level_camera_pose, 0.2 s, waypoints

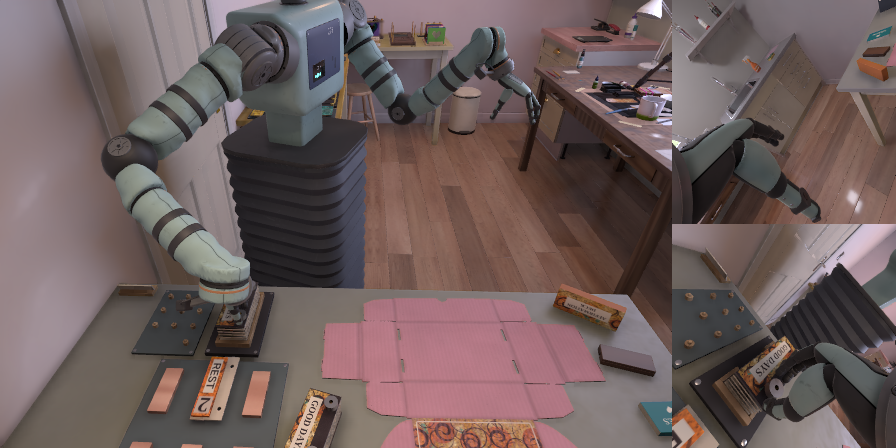R -210 616 592, 0 100 0, -8 0 100, 32, tips 12 17 104, 20 62 105, 5 62 105. L 457 403 1065, 0 100 0, -92 0 40, 81, tips 13 10 103, 18 -89 104, 3 -90 105. Base. Camera 1519, -1 57 82, 100 3 0
R448654398500600500492500600032t500500500i500500500m500500500 L614601516500600500408500540081t500500500i500500500m500500500 B500500500

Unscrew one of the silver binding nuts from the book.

R448654398500600500534500594032i500499500
